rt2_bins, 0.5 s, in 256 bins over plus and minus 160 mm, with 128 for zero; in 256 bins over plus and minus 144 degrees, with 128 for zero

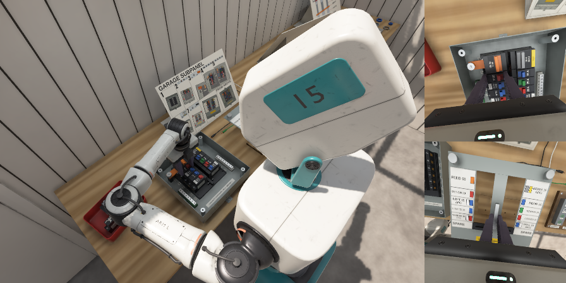R 342 -361 189, 0 0 -100, 0 -100 0, 12. L 465 47 76, 0 0 -100, 1 -100 0, 47. Base. Camera 18 335 946, 42 -43 -80, -72 -69 -1

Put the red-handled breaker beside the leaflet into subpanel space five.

0 128 128 128 128 128 128 255 128 128 118 128 128 128 181 128 128 128
